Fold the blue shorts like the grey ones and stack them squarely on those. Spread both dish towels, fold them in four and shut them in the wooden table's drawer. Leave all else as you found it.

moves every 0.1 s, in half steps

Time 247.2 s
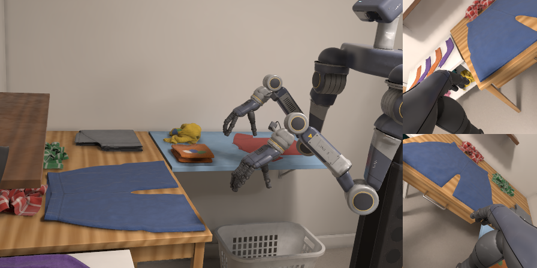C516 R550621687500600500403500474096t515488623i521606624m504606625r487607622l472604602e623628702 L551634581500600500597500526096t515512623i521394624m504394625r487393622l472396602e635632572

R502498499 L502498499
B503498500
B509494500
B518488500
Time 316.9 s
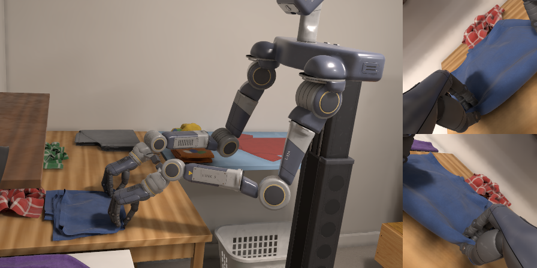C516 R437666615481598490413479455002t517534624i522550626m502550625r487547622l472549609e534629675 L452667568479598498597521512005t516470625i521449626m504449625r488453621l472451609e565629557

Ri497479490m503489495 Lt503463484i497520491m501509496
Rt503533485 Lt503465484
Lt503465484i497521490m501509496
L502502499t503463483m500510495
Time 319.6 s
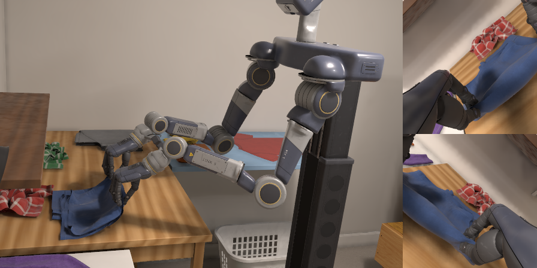C516 R436648615480598490413478455002t517533624i521550626m507550626r487547622l472549609e529627676 L452648568478598497597522512001t517467625i522450626m508451626r488453621l472451609e561627555

R496446501496500507500 L496444499498500509500
R498446499496500507500 L496446499499500511500
R498446499496498507500 L498448499501500510500
R496448499496498507500 L498448499500498508500
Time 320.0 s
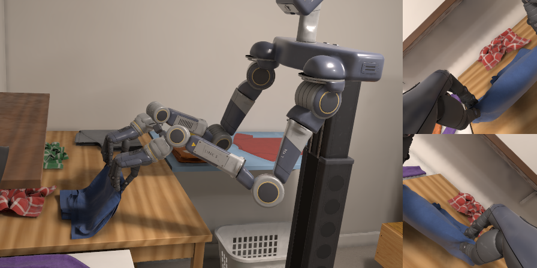C516 R435636615475596487415472456002t517534624i521550626m507551626r487547622l472549609e527626676 L450636568471596496595529512001t517467625i522450626m508451626r488453621l472451609e560626554

R496446499496500509500 L496446499498498509500
R498448501496500509500 L498446501498500509500
R507446502494500510500 L509446502499500511500
R518446505494500510500 L518446504499500511500
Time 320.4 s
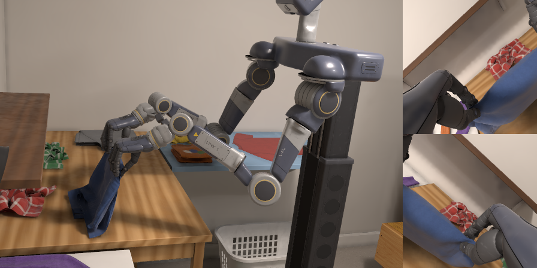C516 R434625614468593483417464457002t517534624i521550626m507551626r487547622l472549609e525625676 L449624568465593495593536512001t517467625i522450626m508451626r488453621l472451609e558625554

R524446506494500510500 L522448504499500511500
R522446506496500509500 L522446504499500511500
R520448505496500507500 L522448504499500511500
R522450506494500508500 L522450506499500511500
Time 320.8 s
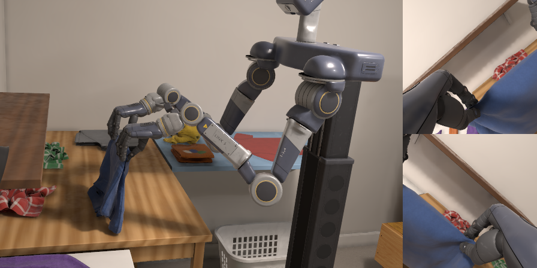C516 R438613616462590480420457458002t517534624i521550626m507551626r487547622l472549609e526625677 L454613569457590494589543512001t517467625i522450626m508451626r488453621l472451609e558625554

R528456511496500509500e507502511 L528458511498500509500e503500495
R535464515498500507500 L535464515498500507500
R538468517496500507500 L540468516498500507500
R538468519496500507500 L538470519500500508500
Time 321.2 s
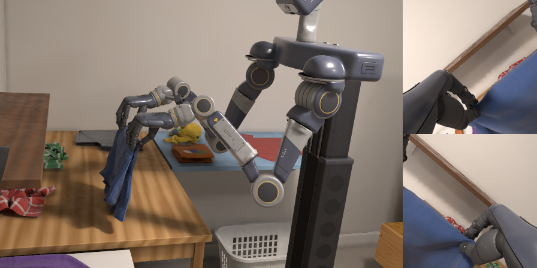C516 R445605618457587477423451460002t517534624i521550626m507551626r487547622l472549609e529626678 L460605571452587493586549511001t517467625i522450626m508451626r488453621l472451609e560626554

R538470519498500507500 L536470519500500508500
R533472516497498505500 L535472515498500507500
R521482509 L523482508
R509494502499500502500
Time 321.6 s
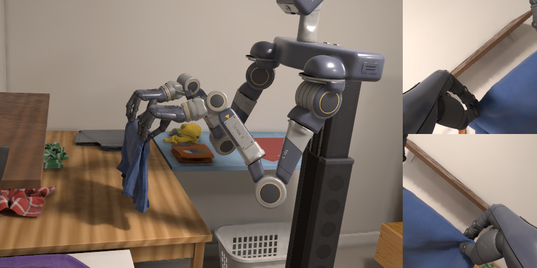C516 R451599622454585475425448460002t518534624i521550626m507551626r487547622l472549609e533628679 L467599575447585492584553511001t517467625i522450626m508451626r488453621l472451609e562627556

R502498499
R502498499500500500500
hold
hold
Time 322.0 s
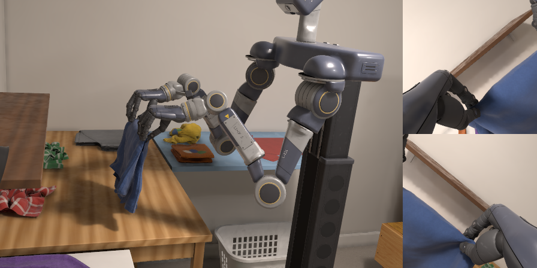C516 R451599622453585475425447461002t518534624i521550626m507551626r487547622l472549609e533628679 L466599575448585492584553511001t517467625i522450626m508451626r488453621l472451609e562627555

B501500498
L502498501 B506498490
B512494478
B519491466
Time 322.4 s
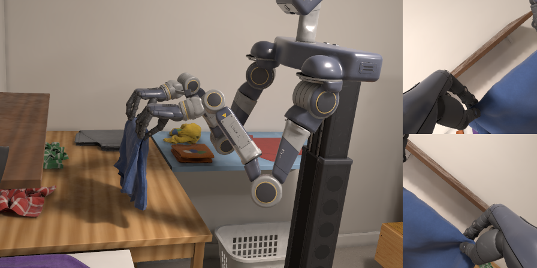C516 R449599626452585477424447463002t518534624i521550626m507551626r487547622l472549609e532628681 L463599579447585494584553508001t517467625i522450626m508451626r488453621l472451609e557627557

L495502505500500500500 B525488455
B530486445
L501498502 B534483438
B537481432
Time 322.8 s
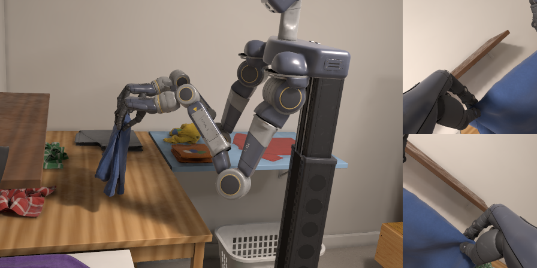C516 R438599649450585484419447474002t517534624i521550626m507551626r487547622l472549609e528628693 L445600600447585502585553497001t518467625i522450626m508451626r488453621l472451609e532627567

B539480428
B541480425
B541480425
B540480427
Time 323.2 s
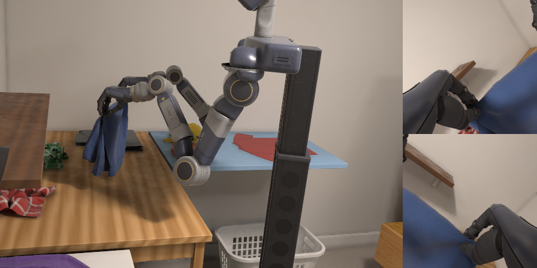C516 R427599693447585497415447495002t517534624i521550626m508551626r487547622l472549609e526628711 L422599644449585515581553476001t518467625i522450626m508451626r488453621l472451609e501627587

B537481430
B534482436
B530485444
B526488453
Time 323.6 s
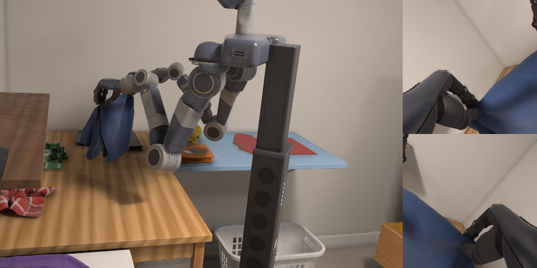C516 R427599729448585507416447512002t517534624i521550626m508551626r487547622l472549609e527628727 L412599682453585525575553460001t518467625i522450626m508452626r488453621l472451609e479627610

B520491463
B514493475
B507497487
hold
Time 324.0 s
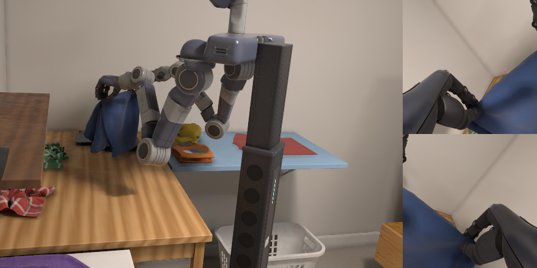C516 R429599744448585511417447519002t517534624i521550626m508551626r487547622l472549609e529628733 L410599699455585528571553454001t519467625i522450626m508452626r488453621l472451609e471627621

hold
hold
hold
hold
